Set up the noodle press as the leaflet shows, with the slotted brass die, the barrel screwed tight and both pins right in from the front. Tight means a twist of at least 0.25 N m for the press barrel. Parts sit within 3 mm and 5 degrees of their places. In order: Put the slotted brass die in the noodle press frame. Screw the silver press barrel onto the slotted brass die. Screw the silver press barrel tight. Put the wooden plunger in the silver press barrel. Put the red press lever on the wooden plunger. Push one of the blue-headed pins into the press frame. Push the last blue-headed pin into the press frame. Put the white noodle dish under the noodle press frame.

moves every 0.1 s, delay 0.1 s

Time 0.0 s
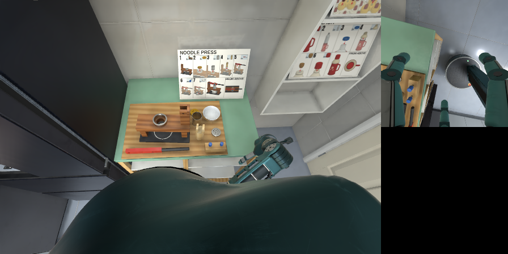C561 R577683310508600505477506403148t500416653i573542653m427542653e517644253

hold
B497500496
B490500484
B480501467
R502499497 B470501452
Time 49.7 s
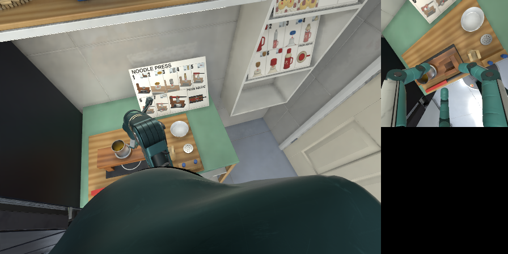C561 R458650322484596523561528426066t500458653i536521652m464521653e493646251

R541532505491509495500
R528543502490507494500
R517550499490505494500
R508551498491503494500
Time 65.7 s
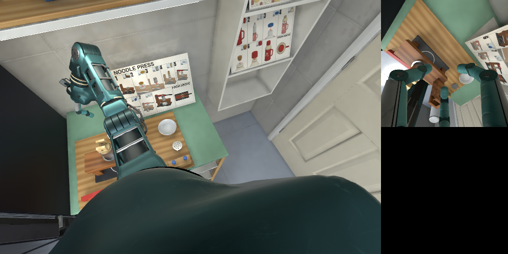C562 R408646344500600501580499560058t500462653i533519652m468519652e457604298

hold
hold
hold
hold
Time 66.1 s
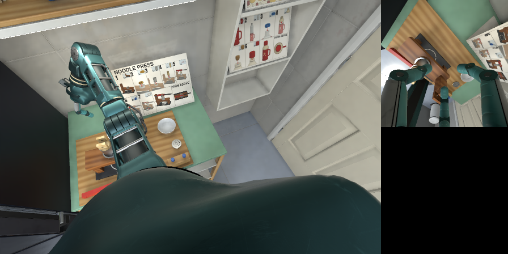C561 R407644346500600502580499560058t500462653i533519652m468519652e455604303

R500500500
hold
hold
R500500499
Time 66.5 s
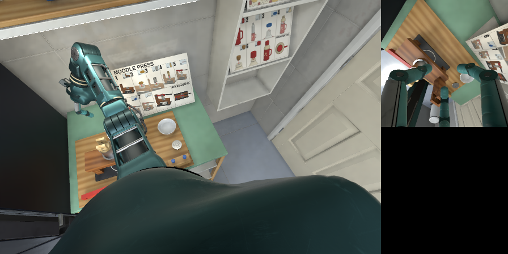C561 R407644346500600502580499560058t500462653i533519652m468519652e456604302

R496502499502498502500
R492503496504495504500
R487504490507491506500
R484503484509488507500
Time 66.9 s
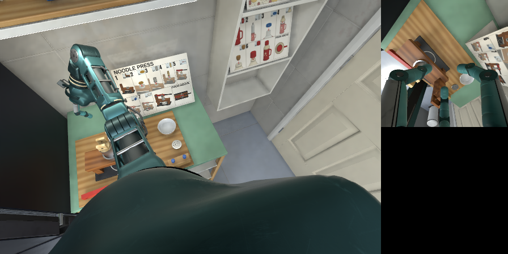C561 R405645344496600506577499564058t500462653i533519652m468519652e456608298

R483504480510487508500
R481505480510486509500
R479507480510485508500
R477509477510485507500
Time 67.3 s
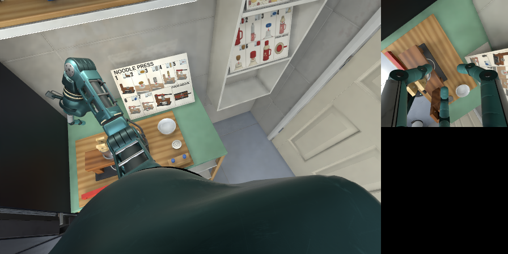C561 R397647337481597518563498578058t500462653i533519652m468519652e455617291

R474513472509484505500
R472517467507483503500
R472521461505483501500
R476526459503485498500
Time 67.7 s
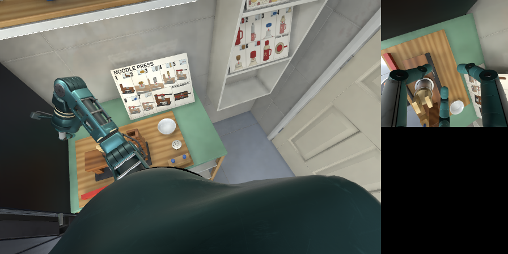C561 R386653324470592524543491590058t500462653i533519652m468519652e453622281

R485532458501487496500
R494535459499488495500
R505537460498489495500
R513536461497490496500
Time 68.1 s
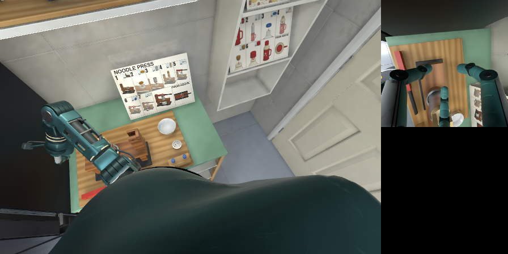C561 R380666307471594519524488596058t500462653i533519652m468519652e452627272

R518536462497490496500
R521536463496490495500
R522538465496489493500
R522539468496488492500
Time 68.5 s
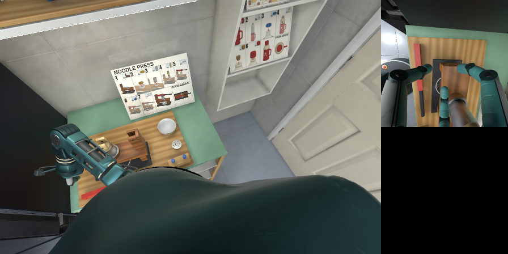C561 R388682291476596511509491599058t500462653i533519652m468519652e458634264

R522541473496486490500
R520540478497486489500
R515534485498485489500
R511526490498486489500
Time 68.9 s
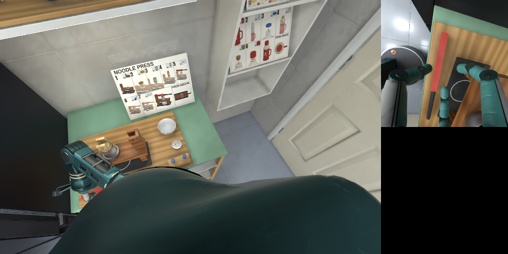C561 R398699279489599503488496599058t500462653i533519652m468519652e457635262

R507517495498489491500
R504509497499493494500
R502503499499496497500
hold
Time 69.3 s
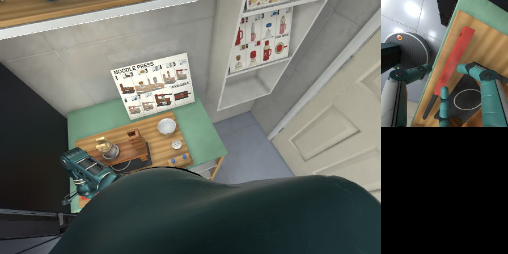C561 R401706277500600500474500596058t500462653i533519652m468519652e452631263

R501500500500500500500
R501500500
hold
Rt500511500i511506500m489507500
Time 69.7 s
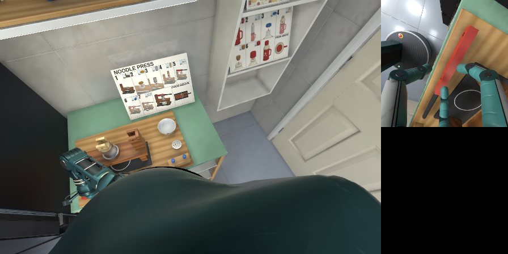C561 R401706277500600500473500596058t500462653i533519652m468519652e452631263

Rt500512501i513508500m485509501
Rt500512501i513508500m485509501
Rt500511500i508505500m485508500
Rm488507500
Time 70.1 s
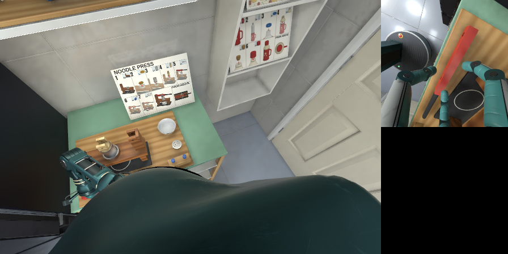C561 R401706277500600500473500596071t500475654i545526652m453527653e452631263

Rt500505499m490506500
Rm493504500
Rm494504500
Rm494503500
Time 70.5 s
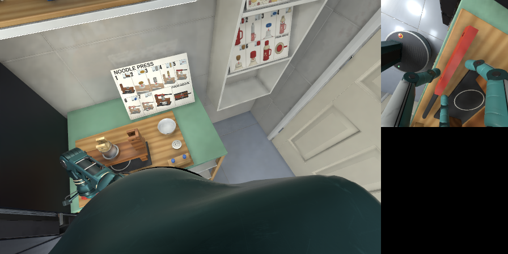C561 R401706277500600500473500596078t500482653i548528652m441534653e452631263

Rm495503500
Rm495503500
Rm495503500
Rm495503499
